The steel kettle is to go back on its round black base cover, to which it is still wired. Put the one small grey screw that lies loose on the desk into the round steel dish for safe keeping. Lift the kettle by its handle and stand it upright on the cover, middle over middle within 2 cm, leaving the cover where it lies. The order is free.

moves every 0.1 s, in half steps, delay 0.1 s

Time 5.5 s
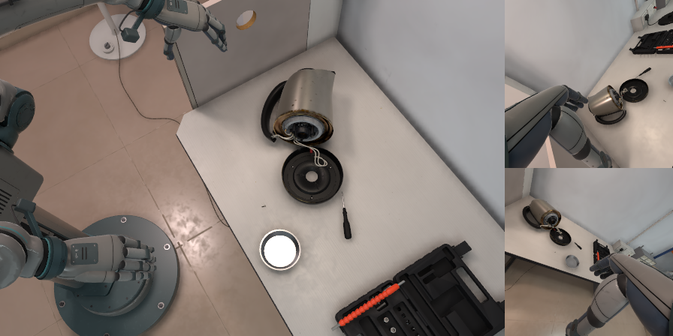C566 R426685287501600500599499516093t515490622i521603619m504605623r487605619l472601598e345629217 L460672393501600501401501484093t515510622i521397619m504395623r487394619l472398598e368609342

hold
Lm500501500
Li498500500m500515501r500508502l500502501
Li496500500m500539494r500536501l501519507
Li495500500m501558477r501558485l504543503
Lm502552466r503561465l508561482
Lm502530470r504540462l509549468
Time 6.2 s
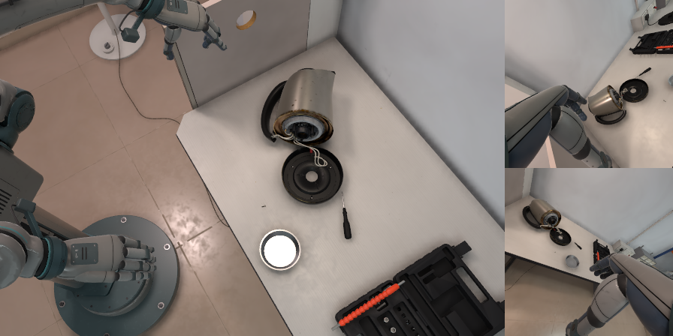C566 R426685287501600500599499516093t515490622i521603619m504605623r487605619l472601598e345629217 L460672393501600501401501484075t515510622i517397619m505444612r487441615l474428605e368609342

Li499500500m501511483r503517471l506526473
Lm501503493r501503489l503508484
Lt500499500i500501500r500501494l502502493
L501504498502502501500t500488500i499511503r500501497
L504508495500504503500r500501497
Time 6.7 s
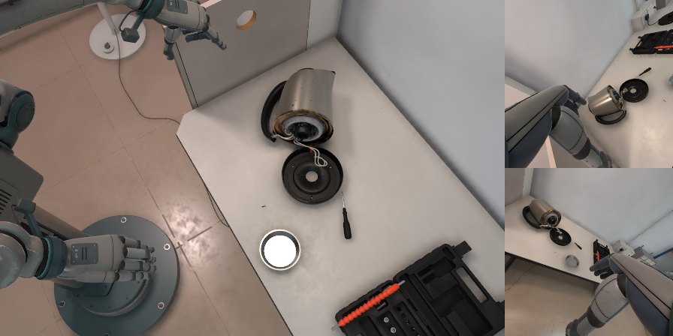C566 R426685287501600500599499516093t515490622i521603619m504605623r487605619l472601598e345629217 L460672393501600501401501485064t515509622i516398619m506463587r491468580l481467572e368609342

L504508495500504503500t500489500
Lt500492496i500506499
Lt500489488i500510490
L500500500t500490487i501513484
Lt501490488i502511485
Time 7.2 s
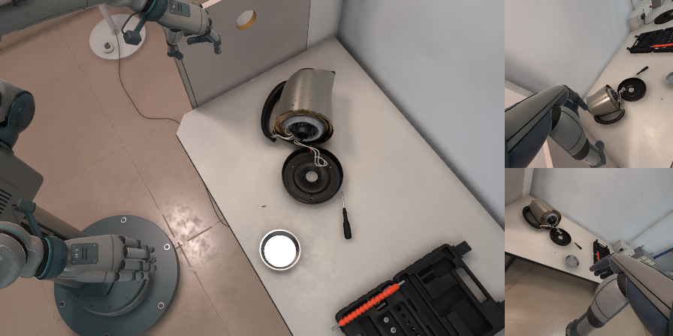C566 R426685287501600500599499516093t515490622i521603619m504605623r487605619l472601598e345629217 L461674393499600501401499487036t515490615i515414617m507463587r491468579l482468571e368609342

Lt502489492i502510492
L501502498502500501500t502489495i502510497
L506514492503504505500t501489497i501511499
L514532480504514511500t500495499i500502499
L523554469506524518500t500495498i501505498m500501498r500501497l501500498
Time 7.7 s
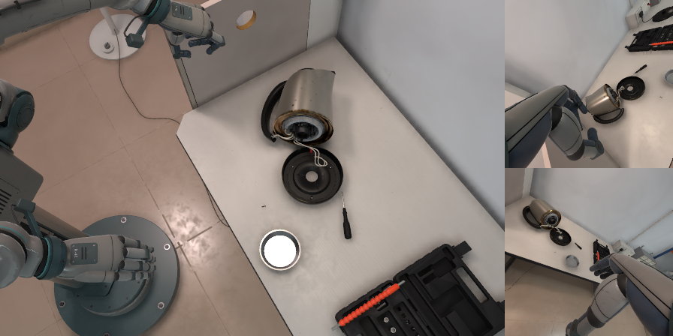C566 R426685287501600500599499516093t515490622i521603619m504605623r487605619l472601598e345629217 L462676392496600503401497489012t517474604i517431605m507464587r491468579l482468571e369610342

L530576457510532526500t500499500i501504500m499500500r500500499l501500500e549506519
L531596443512542530500t500499500i500504500e559510525
L530610429507550532500t500498501i500502501m500500501e570516529
L526624418506558533500t500499500i500502500e581524533
L519634407502564533500t501493497i502509496m500501497r500501497l501500498e586534537
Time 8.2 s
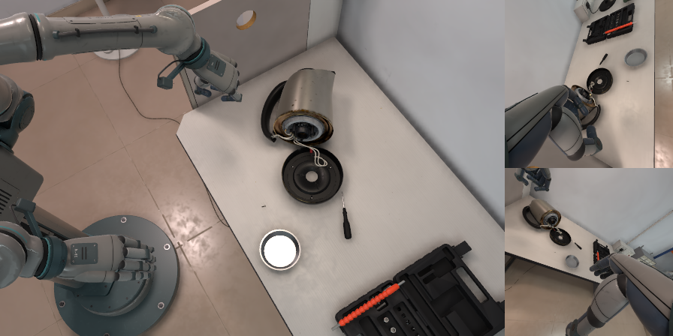C566 R426685287501600500599499516093t515490622i521603619m504605623r487605619l472601598e345629217 L468700377474595516408470525007t517471604i518435605m506464586r491468578l482468570e384612347

L514636398496566530500t500499500i500501500m500499500r500501500l500500501e588546541
L506632391490568525500m500499501l500500501e589556547
L500624389484568520500t500502501r500500501e586564550
L499612391479564514500m500500501e579572555
L502596396472558506500i500499500e571580558
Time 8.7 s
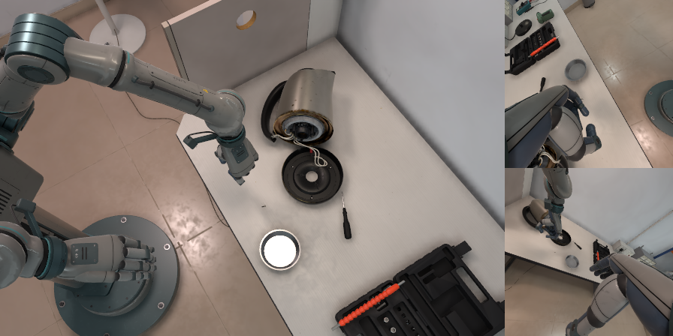C566 R426685287501600500599499516093t515490622i521603619m504605623r487605619l472601598e345629217 L470735349466589530450456574004t518469604i518437605m506463587r491469578l481468571e408626358

L509580407469550500500e560584562
L518564424467542493500e551588565
L530548447468532489500e538586564
L539536468470522486500e526582563
L547530490474514481500e516574560
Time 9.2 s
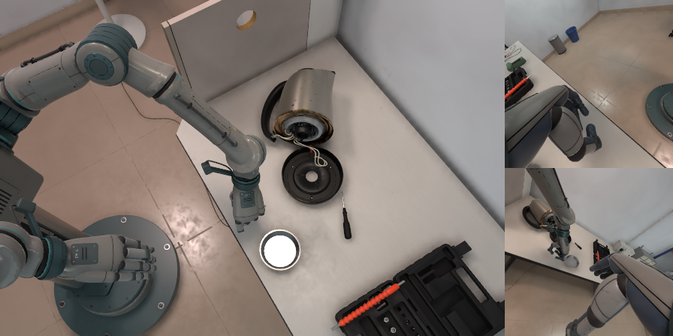C566 R426685287501600500599499516093t515490622i521603619m504605623r487605619l472601598e345629217 L476754328479596517484480597005t518469604i518436605m506463587r491469578l481468571e424649373

L552524509480508481500e507570558
L551520523484502482500e500560554
L545514534487498484500e496548546
L539512537491498485500e495536535
L532510534495498488500e494528526
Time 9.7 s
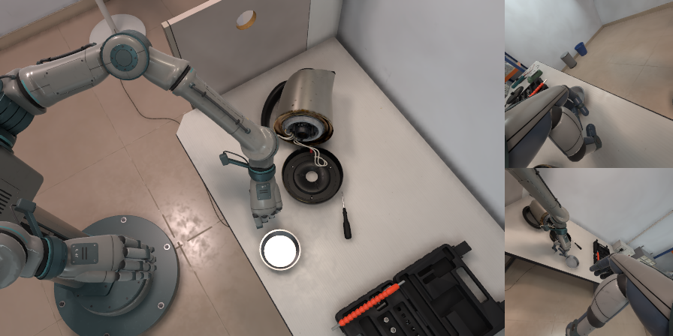C566 R426685287501600500599499516093t515490622i521603619m504605623r487605619l472601598e345629217 L489759333495600502486497599005t518469604i518436605m506463587r491469578l481468571e426666387

L521506525496498492500e496518517
L510504513498498496500e498508509
Le498504506
L500500500
hold
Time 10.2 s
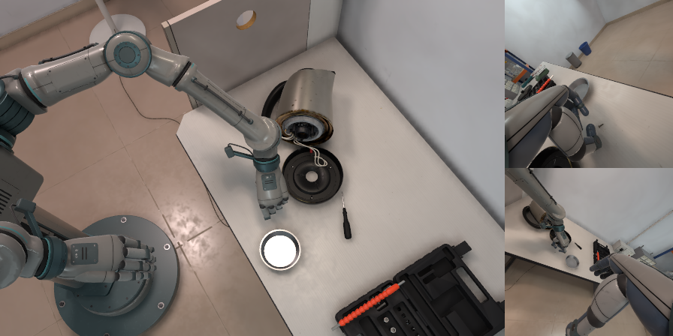C566 R426685287501600500599499516093t515490622i521603619m504605623r487605619l472601598e345629217 L493761337500600500485500599005t518469604i518436605m506463587r491469578l481468571e425671391

hold
L500510500
L500520500
L500528503
L502532504
L502528501
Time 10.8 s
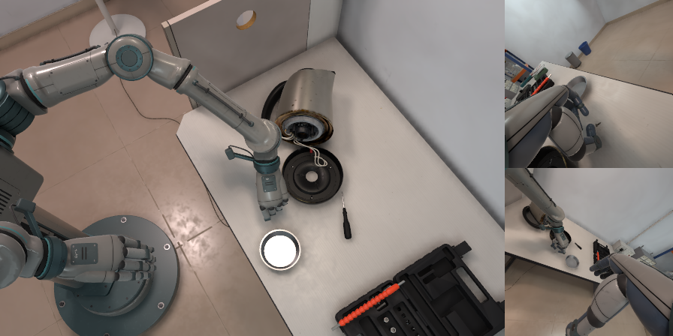C566 R426685287501600500599499516093t515490622i521603619m504605623r487605619l472601598e345629217 L493764338500600500485500599005t518469604i518436605m506463587r491469578l481468571e425673391

L500522500
L500514500
L500510500
hold
Li499499501
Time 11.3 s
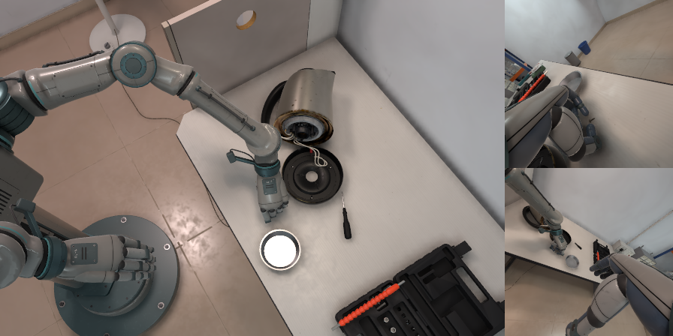C566 R426685287501600500599499516093t515490622i521603619m504605623r487605619l472601598e345629217 L493769338500600500485500599005t518469604i519437604m506463587r491469578l481468571e426677389

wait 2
Lt499495500i500504500
Lt500495500
hold
Lt500497500i500504500
Li501504500
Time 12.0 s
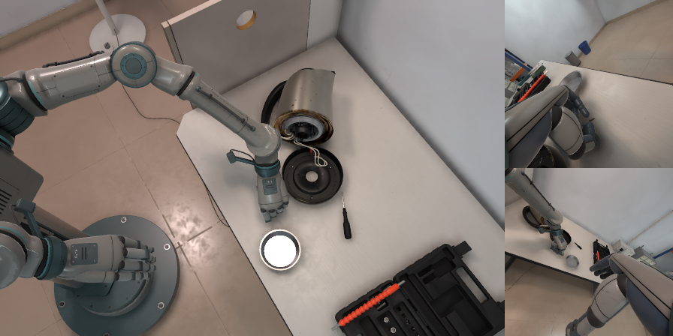C566 R426685287501600500599499516093t515490622i521603619m504605623r487605619l472601598e345629217 L493769338500600500485500599000t517465604i519441603m506464587r491469578l481468571e426677389

Lt500501501i501504500
Lt500504500i501504499
Lt500500499i500501499r500500499
Lt500496499i500503498m500501496r500501497l501500497
Lm500502496r500501496l502501496
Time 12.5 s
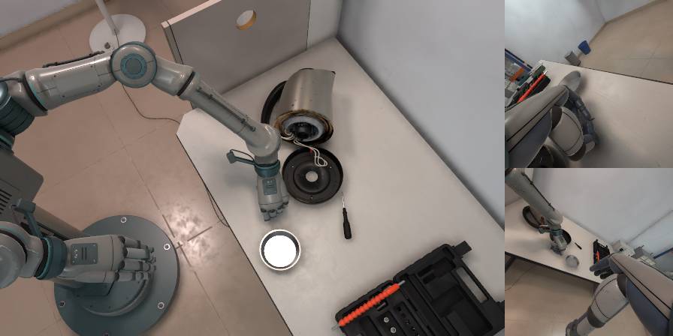C566 R426685287501600500599499516093t515490622i521603619m504605623r487605619l472601598e345629217 L493770338500600500485500599000t517465603i520446603m506464587r491469578l481468571e426677389

L500498500m500502496r500501496
L500494500t501497499i501503499m500502496r500501496l502500496
L500490500t501497499m500502496r500501496l502501496
L500484500t501496499m500501496r500501496
L500480500t500496498i500503498m500501496r500501496l501500496
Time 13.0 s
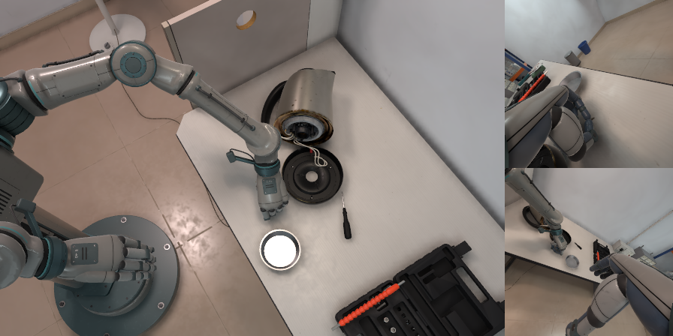C566 R426685287501600500599499516093t515490622i521603619m504605623r487605619l472601598e345629217 L493769338500600500485500599000t518461603i520447602m506466581r492470573l483469564e426676390

L500480500m500501496r500501496
L500480500t500496498m500501496r500501496
L500480500
L501476496m500500497r500500497l500500499
L503470487
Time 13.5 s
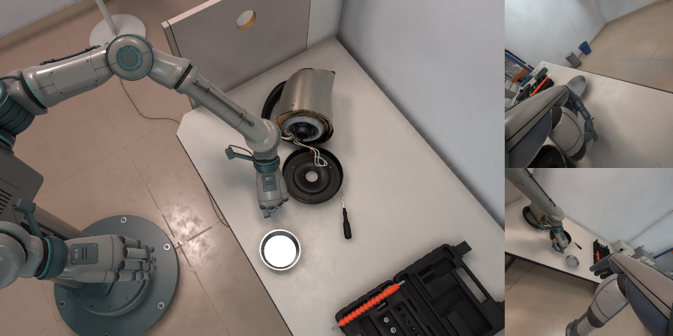C566 R426685287501600500599499516093t515490622i521603619m504605623r487605619l472601598e345629217 L493763338500600500485500599000t518461604i520447602m507468575r492472569l484469560e425672391

L508474468
L515488447
L519500436r500499498
L520504431
L520502428500500500500
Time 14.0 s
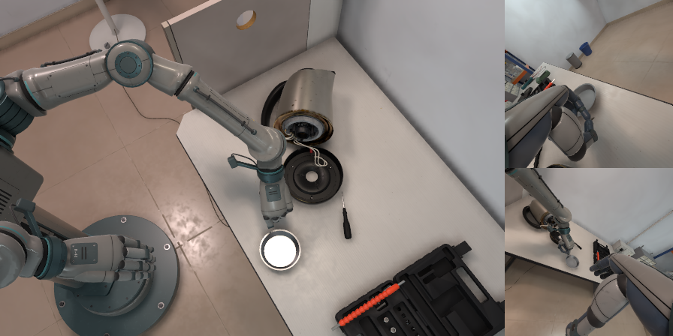C566 R426685287501600500599499516093t515490622i521603619m504605623r487605619l472601598e345629217 L496759328500600500485500599000t518461604i520447602m507467573r492471567l483469559e427671384

L519502430
L516502436r499500497
L517502441
L514502455
L508502471
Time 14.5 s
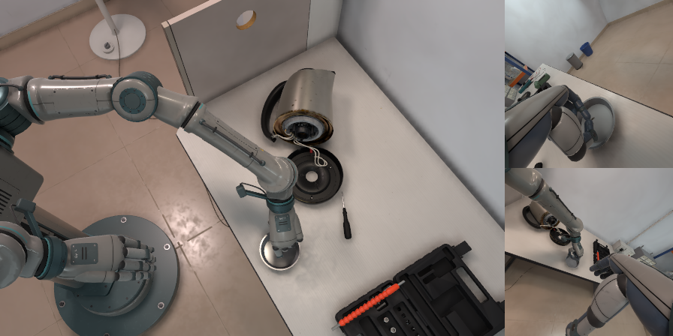C566 R426685287501600500599499516093t515490622i521603619m504605623r487605619l472601598e345629217 L501759310499600500485500599000t518461604i520447602m507467573r492471566l483469558e430677367

L504500485
hold
hold
hold
L503508500t500495497i500503499
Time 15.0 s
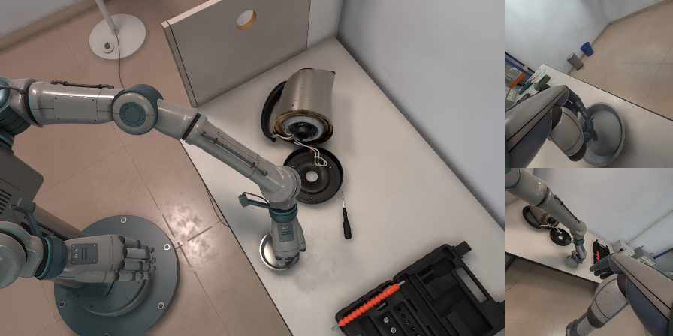C566 R426685287501600500599499516093t515490622i521603619m504605623r487605619l472601598e345629217 L502759306500600500485500599000t518461604i520447602m507467573r492471566l483469558e430680363

L503516500
L500524500
L500526500
L500526500
L502522501
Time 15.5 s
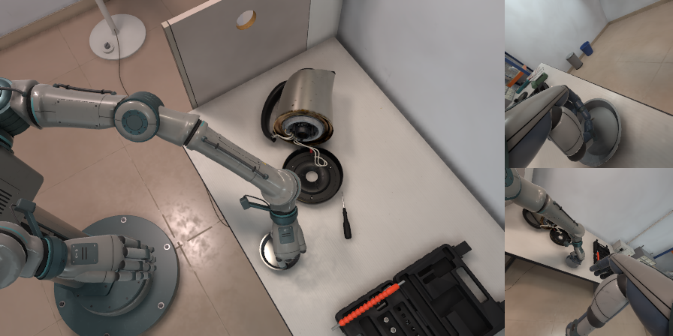C566 R426685287501600500599499516093t515490622i521603619m504605623r487605619l472601598e345629217 L502764306500600500485500599000t517461604i520447603m507467573r492471566l483469558e429684361

L500516500501500498500
L501510498
hold
L500502500
hold
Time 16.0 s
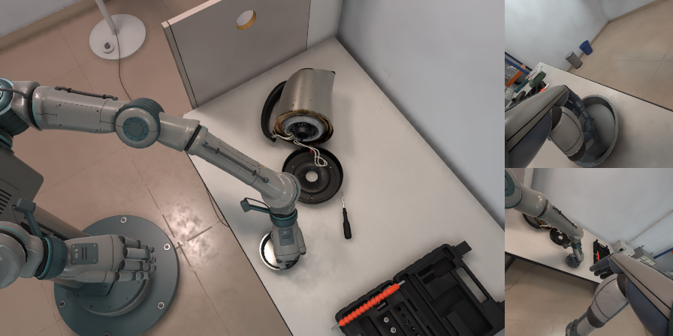C566 R426685287501600500599499516093t515490622i521603619m504605623r487605619l472601598e345629217 L503768306500600500485500599000t517461604i520447603m507467573r492471566l483469558e429687359

hold
Lt500498498i500502499r500500499
Lt500499500i500499500r500499500l501500500
Lt500503501i500498500r500500499l500500499
Lt500505500i499496501r500500499l499500500
Lt500507501i498491502m500499503r500500503l500500502
Lt501504500m500498505r500500505l501501506
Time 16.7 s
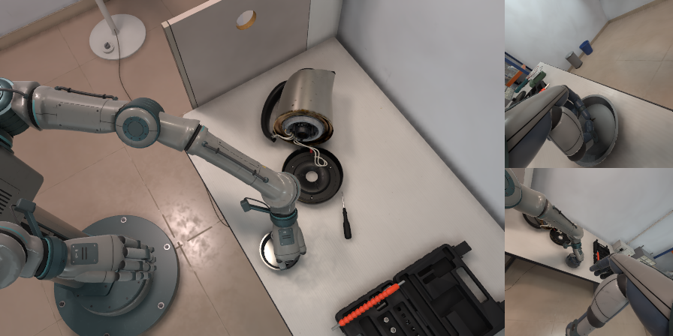C566 R426685287501600500599499516093t515490622i521603619m504605623r487605619l472601598e345629217 L503768306500600500485500599000t517463604i519445603m507467573r492471566l482469558e429687359

Lt500501500i499495501m500498507r500501506l500499506
Lm500498506r500500505l500500507
Lm500499503l500498508
L500498500m500499503r500499503
L500490500m500499503r499499502l500498504
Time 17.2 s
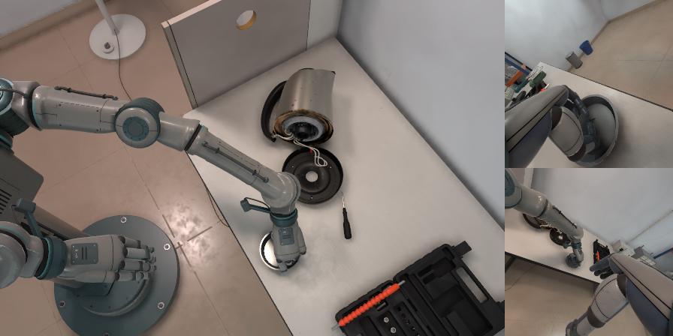C566 R426685287501600500599499516093t515490622i521603619m504605623r487605619l472601598e345629217 L503768306500600500485500599000t517466604i518438605m507465581r492471574l482469566e429687359

L500478500r499499502l500499502
L499458502m500499503r499499502l500499502
L499436502
L499424517500492500500m499499502r500499501
L493430543500482500500m499500502
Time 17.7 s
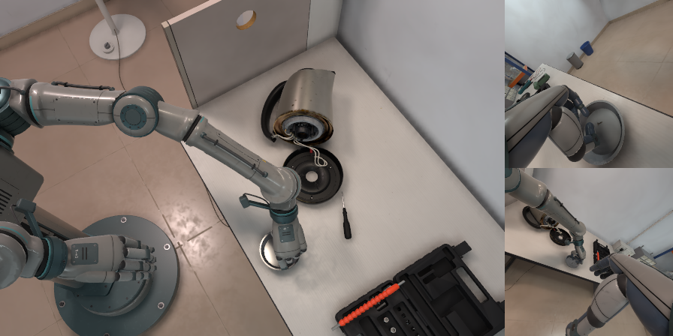C566 R426685287501600500599499516093t515490622i521603619m504605623r487605619l472601598e345629217 L503759306501600500485500599000t517466604i518438605m507464585r491469578l481468570e430679363

L491440565497472500500
L488456578499466502500
L488466584500464500500
L488470584500464500500
L488470584500462500500
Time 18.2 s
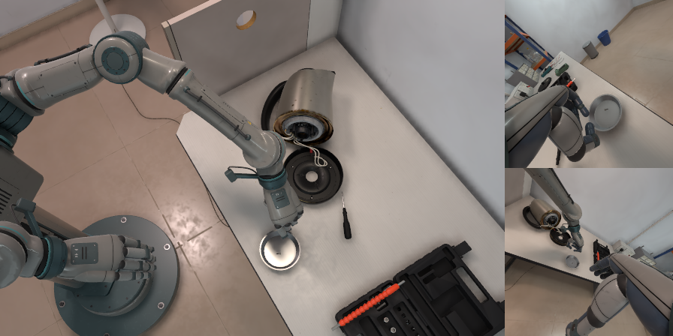C566 R426685287501600500599499516093t515490622i521603619m504605623r487605619l472601598e345629217 L500744323501600500460501592000t517466604i518438605m506464587r491469578l481468571e425658383

L488470584500462500500
L488472584500464500500
L490476582500464500500
L490478582501464498500
L490480585501464498500
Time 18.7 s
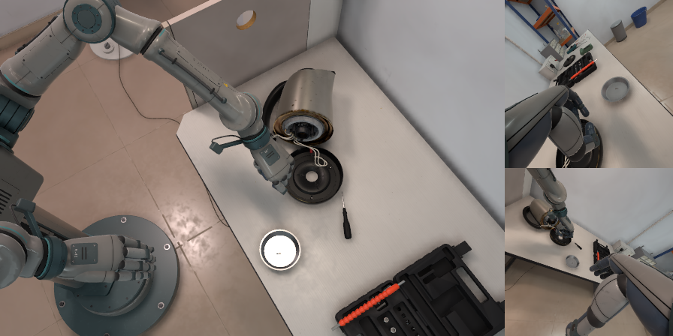C566 R426685287501600500599499516093t515490622i521603619m504605623r487605619l472601598e345629217 L497736345502600499431502572000t517466604i518438605m506464587r491469578l481468571e415644395

L488482584500462500500
L490486585500462500500
L490488585503462500500
L490492582503464500500
L490492582500464500500
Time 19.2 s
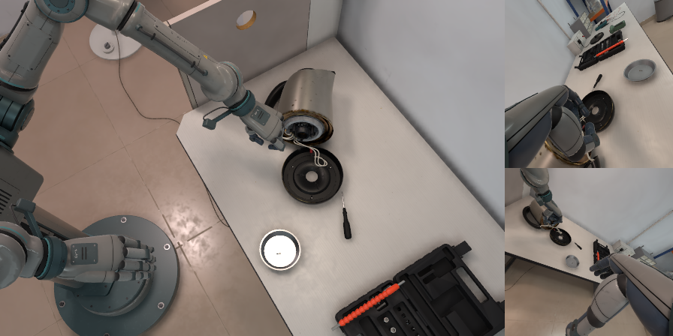C566 R426685287501600500599499516093t515490622i521603619m504605623r487605619l472601598e345629217 L494732368503600500410503544000t517466604i518438605m506464587r491469578l481468571e405634398

L490496585500462500500
L490498585501462498500
L490500582501464498500
L490502582500464500500
L488506581500462500500
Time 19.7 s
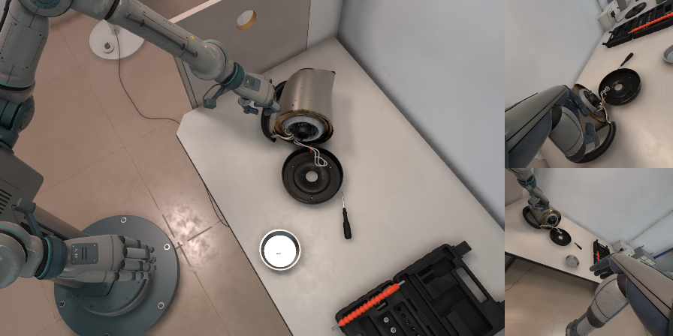C566 R426685287501600500599499516093t515490622i521603619m504605623r487605619l472601598e345629217 L492731391505600500401504511000t517466604i518438605m506464587r491469578l481468571e400628397

L492512573501462498500
L492522561501462498500
L496536543502464501500
L497552526502466501500
L498556512501468498500
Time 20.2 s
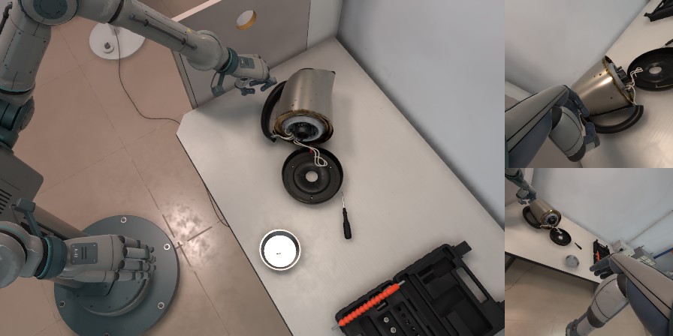C566 R426685287501600500599499516093t515490622i521603619m504605623r487605619l472601598e345629217 L489736409504600501403505476000t517466604i518438605m506464587r491469578l481468571e404628390

L500552503501474498500
L500540500500480500500
L498528499500486500500
L498514499
L500506500
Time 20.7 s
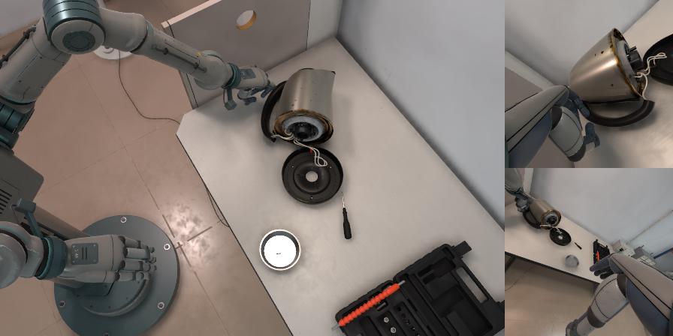C566 R426685287501600500599499516093t515490622i521603619m504605623r487605619l472601598e345629217 L489748410505600502411505455000t517466604i518438605m506464587r491469578l481468571e414634380

hold
hold
hold
L500504500t500511501i499489500
L501508498t498520506i497479507
L504516498t499522514i497475515
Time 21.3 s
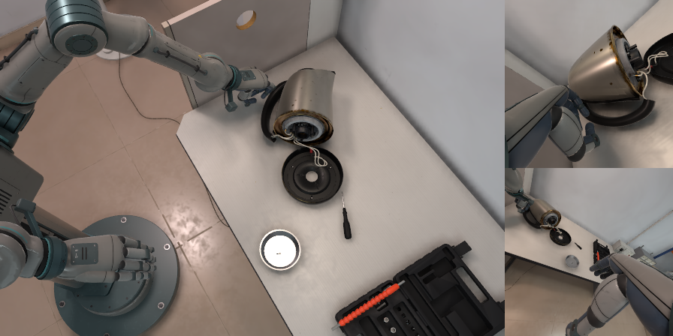C566 R426685287501600500599499516093t515490622i521603619m504605623r487605619l472601598e345629217 L489749410505600502411505455003t517468604i518436605m506464587r491469578l481468571e415635379

L507524498t500520516i498480515
L510530498t501513511
L511536496t499508504
L510540498t499504501
L507540495
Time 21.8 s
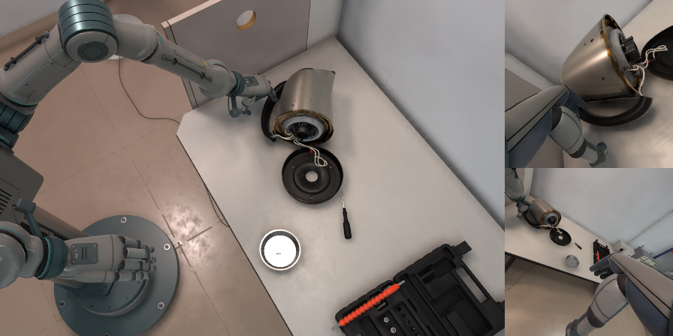C566 R426685287501600500599499516093t515490622i521603619m504605623r487605619l472601598e345629217 L491756410504600502411505455045t517496621i515408622m506464586r491469578l481468571e418641380

L497532487501500498500
L482522478
L467512471
L461504468
L457502467
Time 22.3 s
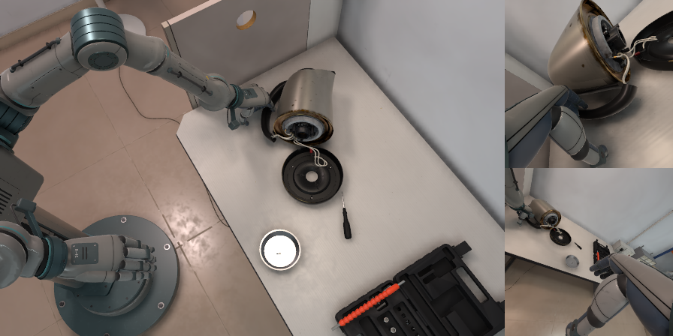C566 R426685287501600500599499516093t515490622i521603619m504605623r487605619l472601598e345629217 L489763405505600503411506455048t515498622i515406621m506464586r491469578l481468571e421644378

L458498469
L468482476
L480464484i500504501
L490448490500502497500
L498444493499504492500i500501500
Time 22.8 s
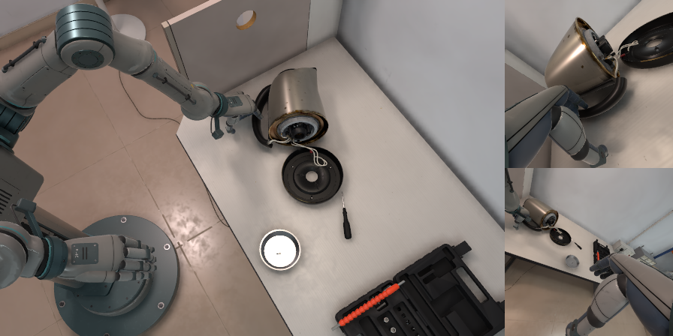C566 R426685287501600500599499516093t515490622i521603619m504605623r487605619l472601598e345629217 L480759398505600503411506455047t515498622i515408622m506464586r491469578l481468571e417637374

L499462492498510483500
L499488486500516474500i500499500
L500506482501520470500
L501512480500520469500
L501514480500520469500
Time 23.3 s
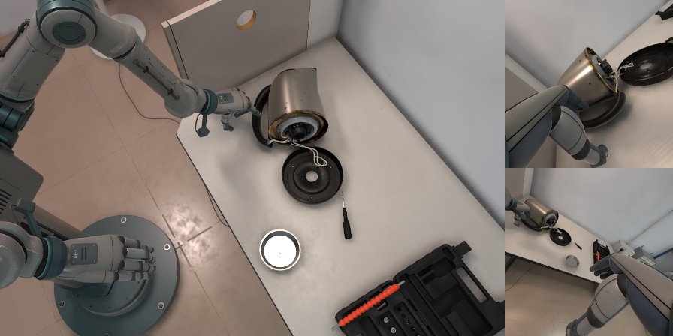C566 R426685287501600500599499516093t515490622i521603619m504605623r487605619l472601598e345629217 L480751395523597502409522465047t516498622i516408622m506464586r491469578l481468571e411633383

L500514482498520467500
L500516482498520467500
L501518483498518470500
L505520488499516473500
L507522495499514476500
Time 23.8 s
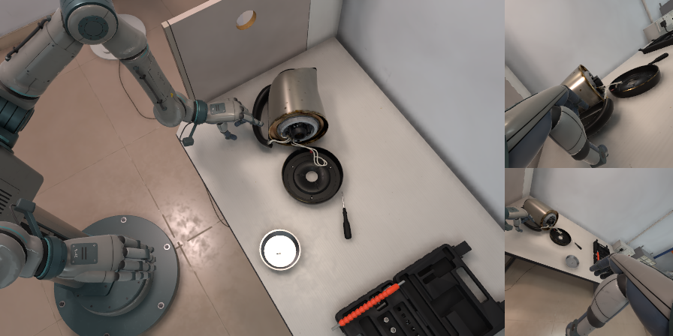C566 R426685287501600500599499516093t515490622i521603619m504605623r487605619l472601598e345629217 L481755390550587495414548481047t516498622i516408622m506464586r491469578l481468571e415644393

L504520498500510482500
L503514500499506489500
L503506500499504494500
Lt499501500
hold
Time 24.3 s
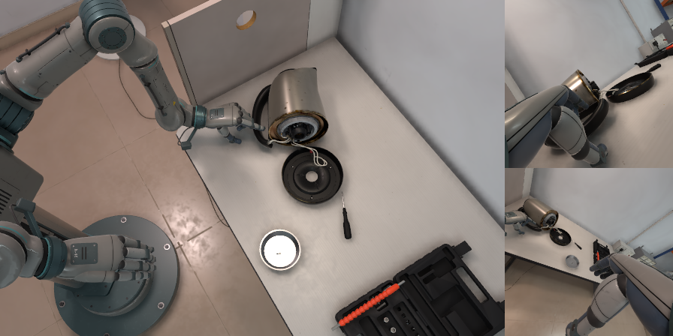C566 R426685287501600500599499516093t515490622i521603619m504605623r487605619l472601598e345629217 L482758389561579490421560488045t516496622i516408622m506464586r491469578l481468571e419653396

hold
Lt502498501i500497499m500499501
Lt528483501i502484495m500494514r499498504l500500501
Lt552458490i506468486m498452536r496477530l497492516
L502502501t553434472i508459474m498413527r493430538l488464531
Lt524423456i509470478m499402500r492403515l481432522
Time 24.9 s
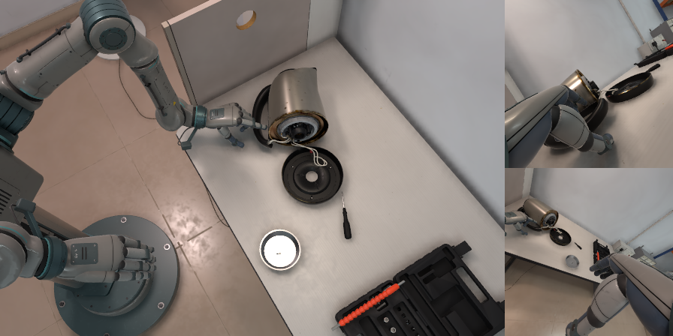C566 R426685287501600500599499516093t515490622i521603619m504605623r487605619l472601598e345629217 L482759389561579490421560488043t542482623i517392617m505454604r490465587l480467574e419654396

Lt492436460i504480481m501434482r495414487l483426498
Li503493492l488449484
Lt485485491i501500499r500484486
Lt495497499i500514511m500503502r500499498l498494495
Lt502503502i499532518m500523512r501515510l500505504
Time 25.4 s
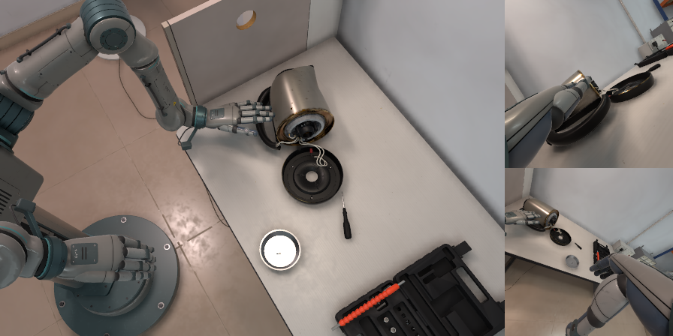C566 R426685287501600500599499516093t515490622i521603619m504605623r487605619l472601598e345629217 L482759389561579490421560488024t559398575i526360593m504357605r483361596l461385587e419654396

Lt505506505i498540514m500536511r502533516l503519511
Lt505506505i498534507m500536508r503537512l506532511
Lt504504502i499520501m500529501r502532506l506531506
Li500510499r501520501
Lt501501500i500505499m500510500r501512500l501508499
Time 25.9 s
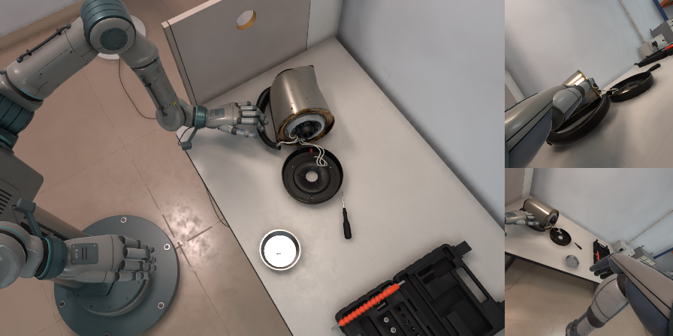C566 R426685287501600500599499516093t515490622i521603619m504605623r487605619l472601598e345629217 L482759389561579490421560488000t563403579i524406611m504398616r485400611l466413598e419654396

Li500503499r501507499l500504499
L504502501
L513510506500502500500
L521520506
L525530507500504500500
